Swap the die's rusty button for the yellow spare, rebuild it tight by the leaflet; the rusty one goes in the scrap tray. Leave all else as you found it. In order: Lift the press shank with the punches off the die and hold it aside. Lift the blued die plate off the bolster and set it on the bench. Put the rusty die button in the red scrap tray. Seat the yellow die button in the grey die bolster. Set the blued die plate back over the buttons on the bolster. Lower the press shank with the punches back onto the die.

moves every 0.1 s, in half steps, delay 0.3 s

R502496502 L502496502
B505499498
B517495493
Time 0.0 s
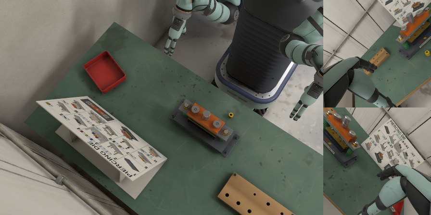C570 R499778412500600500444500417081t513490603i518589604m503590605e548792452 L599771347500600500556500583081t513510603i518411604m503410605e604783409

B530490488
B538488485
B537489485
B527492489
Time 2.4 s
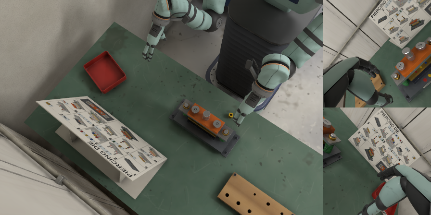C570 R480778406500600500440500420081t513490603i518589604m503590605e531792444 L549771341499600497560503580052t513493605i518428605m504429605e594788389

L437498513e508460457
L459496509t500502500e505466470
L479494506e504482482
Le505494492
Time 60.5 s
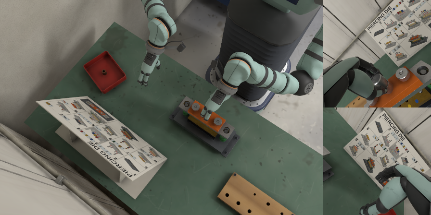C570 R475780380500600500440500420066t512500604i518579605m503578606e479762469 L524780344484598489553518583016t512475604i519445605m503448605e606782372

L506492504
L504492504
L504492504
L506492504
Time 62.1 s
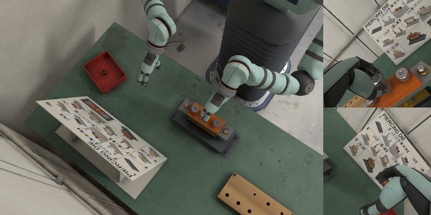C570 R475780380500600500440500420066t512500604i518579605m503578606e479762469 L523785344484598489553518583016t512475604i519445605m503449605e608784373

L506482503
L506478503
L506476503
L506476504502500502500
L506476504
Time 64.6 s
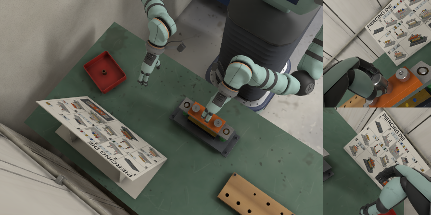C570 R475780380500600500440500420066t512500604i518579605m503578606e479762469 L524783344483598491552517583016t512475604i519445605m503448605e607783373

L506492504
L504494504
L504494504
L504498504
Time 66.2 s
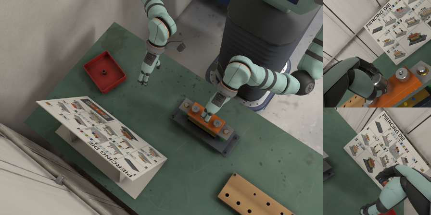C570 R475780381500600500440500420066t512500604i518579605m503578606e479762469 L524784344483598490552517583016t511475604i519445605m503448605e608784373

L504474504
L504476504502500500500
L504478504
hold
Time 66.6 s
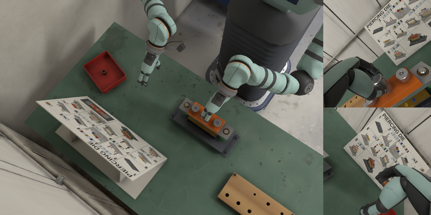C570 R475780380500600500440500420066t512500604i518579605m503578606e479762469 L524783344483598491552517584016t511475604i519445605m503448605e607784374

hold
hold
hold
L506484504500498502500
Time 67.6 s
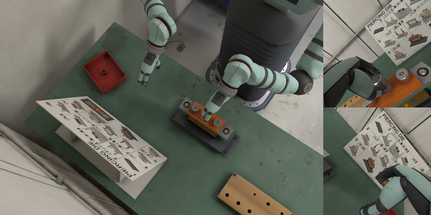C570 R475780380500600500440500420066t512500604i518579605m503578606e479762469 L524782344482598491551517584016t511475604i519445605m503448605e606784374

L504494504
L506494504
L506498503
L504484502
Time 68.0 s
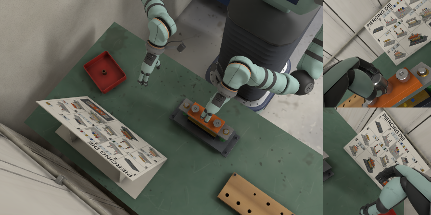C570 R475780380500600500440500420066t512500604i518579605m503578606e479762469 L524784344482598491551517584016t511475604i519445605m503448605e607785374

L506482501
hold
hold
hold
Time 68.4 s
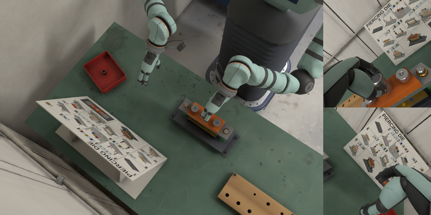C570 R475780381500600500440500420066t512500604i518579605m503578606e479762469 L524785345482598491551517584016t511475604i519445605m503448605e607785374

hold
hold
L504480502
L504476502
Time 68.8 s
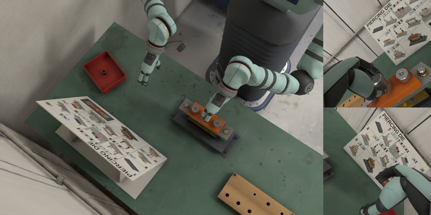C570 R475780381500600500440500420066t512500604i518579605m503578606e479762469 L524784344482598491551517584016t511475604i519445605m503448605e607785374

L506474503
L506474504502500502500
L506474504504500502500
L504474502
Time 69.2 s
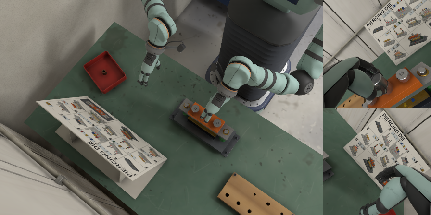C570 R475780380500600500440500420066t512500604i518579605m503578606e479762469 L524784344482598492551517584016t511475604i519445605m503448605e607784374

hold
L506482504500500502500
hold
hold
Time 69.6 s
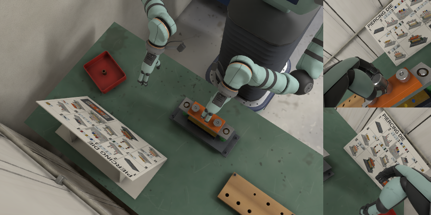C570 R475780380500600500440500420066t512500604i518579605m503578606e479762469 L524782344481598493551516584016t511475604i519445605m503448605e607784374

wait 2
L504484504
L504486504
L504488504500500502500
L504490502
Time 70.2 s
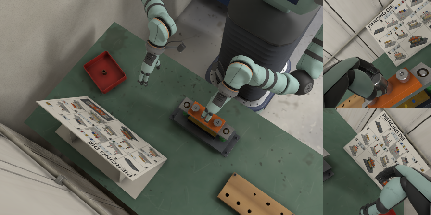C570 R475780380500600500440500420066t512500604i518579605m503578606e479762469 L524782344480598493551516584016t511475604i519445605m503448605e607784374

L506492503
L506494504
L504494504
L504494504
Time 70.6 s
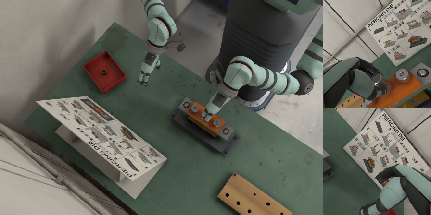C570 R475780380500600500440500420066t512500604i518579605m503578606e479762469 L524783344480598493551516584016t511475604i519445605m503448605e607784374

L504498504
L504494502
L506490504
L506490504
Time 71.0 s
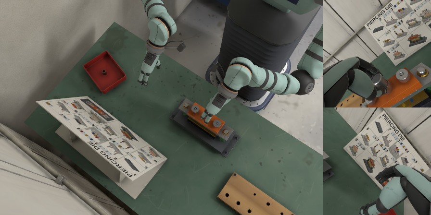C570 R475780381500600500440500420066t512500604i518579605m503578606e479762469 L524785344480598493551516584016t511475604i519445605m503448605e608785374

hold
hold
L504484502
hold
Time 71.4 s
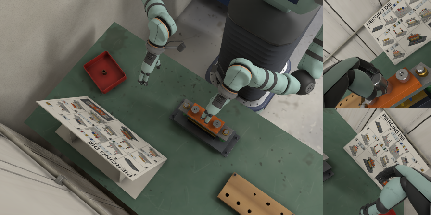C570 R476780381500600500440500420066t512500604i518579605m503578606e479762469 L524786344480598493551517584016t511475604i519446605m503448605e609786374

hold
hold
L506482504
hold
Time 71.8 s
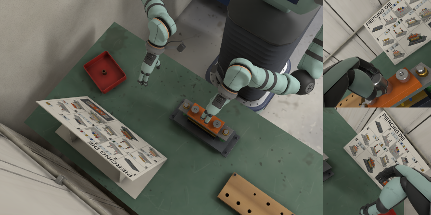C570 R475780380500600500440500420066t512500604i518579605m503578606e479762469 L524786344480598493551516584016t511475604i519446605m503448605e609786374

hold
hold
hold
L504496504t502485495i498509497m500504498
Lt500499500i500501500m500501500
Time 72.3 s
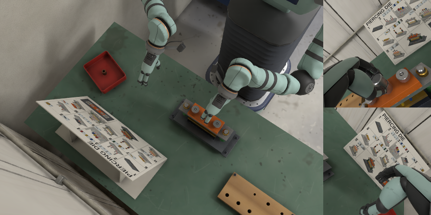C570 R475780380500600500440500420066t512500604i518579605m503578606e479762469 L524786344480598493551516584016t511475604i519446605m503448605e609786374

Lt500501500i500499500m500499500
L502494500t500501500i500499500m500498500
Lt500502500i500498500m500498500
Lt501502500i500498500m500498500
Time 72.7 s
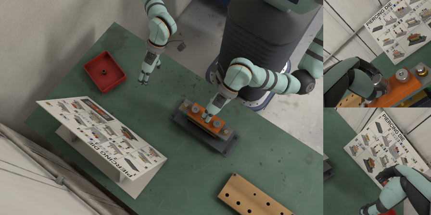C570 R476780381500600500440500420066t512500604i518579605m503578606e479762469 L524786345479598493551517584018t511477604i519444606m503447605e609786375

Lt501507500i500492500m500492500
Lt502508500i499492500m500491500
Lt501506500i499495500
Lt501503500m500496500
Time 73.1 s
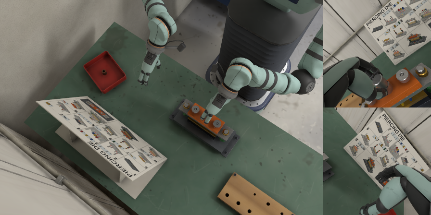C570 R476780381500600500440500420066t512500604i518579605m503578606e479762469 L524786344480598493551516584023t511479605i519442606m503445605e608786374

Li499500500
hold
L502490502t500503500i499497500m500496500
L502476502t500509500i500491500m500490500
L504456500t500514500i500486500m500485500
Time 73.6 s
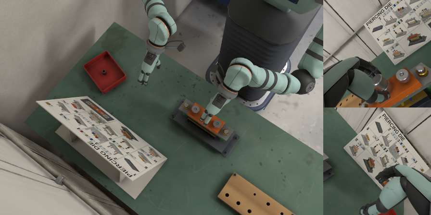C570 R476780381500600500440500420066t512500604i518579605m503578606e479762469 L524786344480598493551516584038t512486605i518436606m503436605e608786374

L506438499t501518500i500483500m501483500
L518436496500502498500t501518499i500484499m501483500
L537448491501504492500i500489498
L559464485503506486500
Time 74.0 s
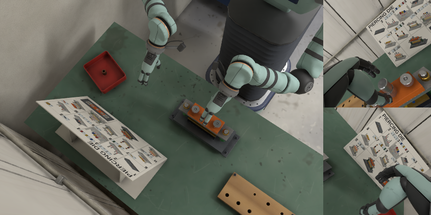C570 R476780381500600500440500420066t512500604i518579605m503578606e479762469 L524780344480598493551516584058t512496605i518425606m503425605e607784374

L582472477503506484500e519496484
L593476474504506482500e526498482
L588480475506508482500e519498486
L574484480505506484500e519494486
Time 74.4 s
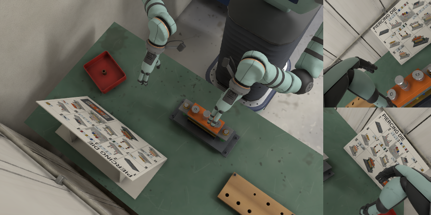C570 R475780381500600500440500420066t512500604i518579605m503578606e479762469 L534770342486599496555511583081t513510603i518412605m504411605e605781373

L555486487503504488500e528486476
L537488491503502490500e528482474
Le513488485
L504496500500500498500
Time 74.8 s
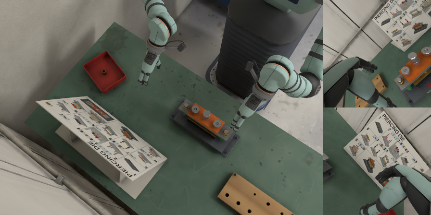C570 R476780381500600500440500420066t512500604i518579605m503578606e479762469 L552767337497600499560503580081t513511603i518412605m504411605e610781369

hold
hold
hold
hold
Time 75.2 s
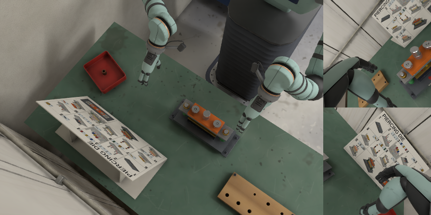C570 R476780381500600500440500420066t512500604i518579605m503578606e479762469 L555766336500600500560500580081t513511603i518412605m504411605e614779366

L504498502
hold
hold
hold
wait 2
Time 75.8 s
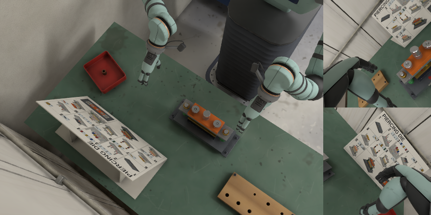C570 R476780381500600500440500420066t512500604i518579605m503578606e479762469 L555767336500600500560500580081t513511603i518412605m504411605e614779366

hold
hold
hold
hold
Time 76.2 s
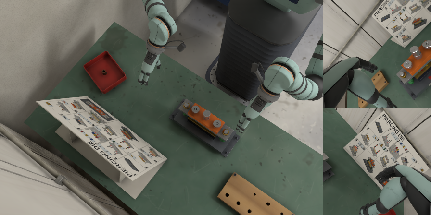C570 R476780381500600500440500420066t512500604i518579605m503578606e479762469 L555767336500600500560500580081t513511603i518412605m504411605e614779366

hold
hold
hold
hold
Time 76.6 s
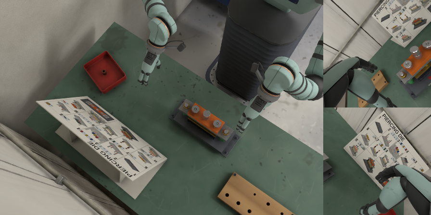C570 R476780381500600500440500420066t512500604i518579605m503578606e479762469 L555766336500600500560500580081t513511603i518412605m504411605e614779366

done
